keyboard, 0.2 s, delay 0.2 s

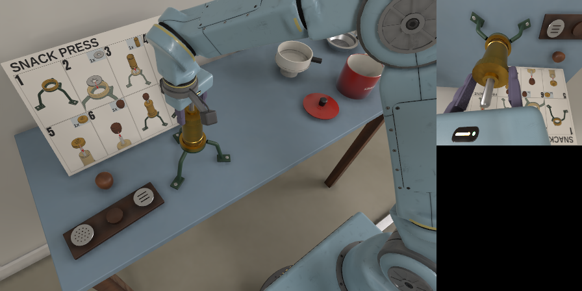R -54 478 417, 0 100 0, -63 0 -78, 58. Camera 678, 4 81 59, 100 -5 0

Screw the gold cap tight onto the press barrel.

> a3 w13 e25 x8
